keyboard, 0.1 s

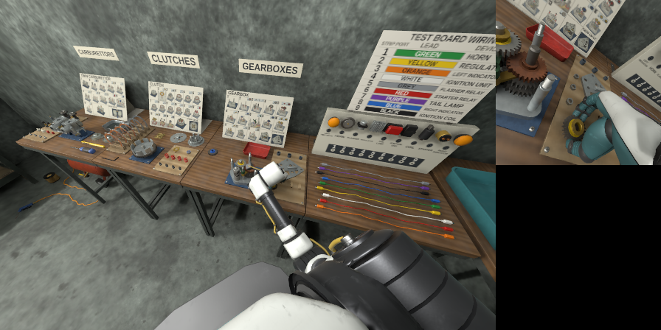R 119 642 486, 0 100 0, 44 0 90, 37, tips 15 20 124, 24 73 125, 6 72 125, -10 42 57, -22 41 51. Base. Head -29 46. Camera 688, 0 72 69, 100 0 0

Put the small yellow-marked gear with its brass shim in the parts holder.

> f6 x15
